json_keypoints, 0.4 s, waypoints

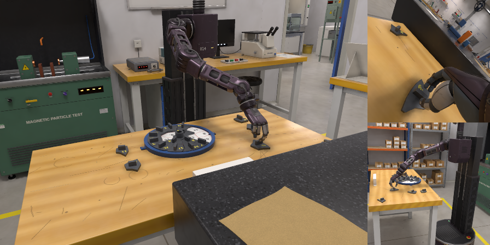R 649 -156 41, 0 -1 -100, 100 -5 0, 21, tips 13 23 104, 20 57 105, 6 57 105, -9 34 55, -18 33 50. Base. Camera 1317 -934 497, -78 50 -36, 55 83 -3
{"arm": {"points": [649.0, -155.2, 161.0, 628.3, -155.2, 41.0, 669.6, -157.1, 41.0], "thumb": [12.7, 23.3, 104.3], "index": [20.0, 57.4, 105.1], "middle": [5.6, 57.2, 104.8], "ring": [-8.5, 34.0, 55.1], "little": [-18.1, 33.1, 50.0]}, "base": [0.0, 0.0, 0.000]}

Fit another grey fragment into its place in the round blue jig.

{"arm": {"points": [648.7, -154.4, 144.1, 634.6, -154.4, 24.0, 664.2, -155.6, 24.2], "thumb": [12.8, 29.5, 104.3], "index": [20.1, 49.3, 105.3], "middle": [5.6, 50.6, 104.8], "ring": [-8.5, 34.0, 56.2], "little": [-17.1, 33.1, 50.2]}, "base": [0.1, -0.1, 0.000]}
